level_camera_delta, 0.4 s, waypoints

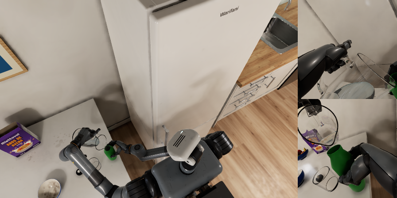R -317 1353 433, -81 46 -37, -42 0 91, 60, tips 17 10 124, 27 86 125, 6 86 124, -16 82 121. L -405 1196 501, 24 85 46, -29 52 -80, 0, tips 67 -95 79, 25 -43 66, 6 -46 59, -14 -46 62. Camera 2217, -3 84 54, 100 4 0

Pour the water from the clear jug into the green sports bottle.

R501499499500500500485t503532494i499482498m500491498r500496500 L502496498501500505500t499500500i500499497m500498498r500498497
